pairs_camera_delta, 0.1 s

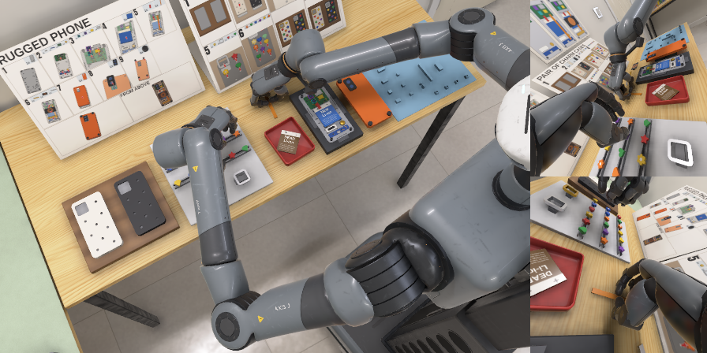R 8 -200 1318, 4 38 93, -99 12 0, 0, tips 17 36 107, 24 53 108, 6 44 69, -13 40 61. L -94 -97 1170, 15 24 96, -37 91 -17, 21, tips 17 -28 123, 25 -66 125, 6 -65 125, -14 -66 121. Base. Camera 1147, -3 -38 -93

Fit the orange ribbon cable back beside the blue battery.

R: position x=-1 y=-6 z=-16 rotation rx=-0.6 ry=-0.9 rz=+0.4 grip=+1 thumb thumb_x=+1 thumb_y=+3 thumb_z=-1 index index_x=+0 index_y=-3 index_z=-1 middle middle_x=+0 middle_y=+0 middle_z=-3 ring ring_x=+0 ring_y=+1 ring_z=-3 | L: position x=+0 y=+0 z=+0 grip=+1 thumb thumb_x=+0 thumb_y=+0 thumb_z=+0 index index_x=+0 index_y=+0 index_z=+0 middle middle_x=+0 middle_y=+0 middle_z=+0 ring ring_x=+0 ring_y=+0 ring_z=+0 | base forward=+0 left=+0 turn_left=+0.0
